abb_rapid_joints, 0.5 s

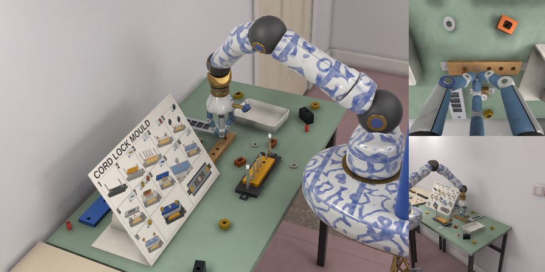R joints -8 55 -32 88 36 47 -98, 573 -119 63, 1 0 -100, 49 87 1, 4, tips 0 -10 147, 9 5 147, -8 5 147. Torso joints 582. Base. Camera -198 1341 1209, 41 -71 -57, -88 -46 -5
MoveAbsJ [-7.8,54.7,-31.5,88.2,36.1,47.0,-98.3], vmax, fine, tool0;
g_MoveTo 4.1;
Set_thumb [0.0,-10.3,146.7];
Set_index [9.5,5.1,147.0];
Set_middle [-7.8,4.5,147.5];
Set_torso [582.4];
Set_base [0.0,0.0,0.0];

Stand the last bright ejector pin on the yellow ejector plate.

MoveAbsJ [-8.4,52.6,-32.1,89.5,35.2,47.8,-98.0], vmax, fine, tool0;
g_MoveTo 0.0;
Set_thumb [0.0,-5.5,144.3];
Set_index [2.0,1.0,142.8];
Set_middle [0.5,-0.2,142.6];
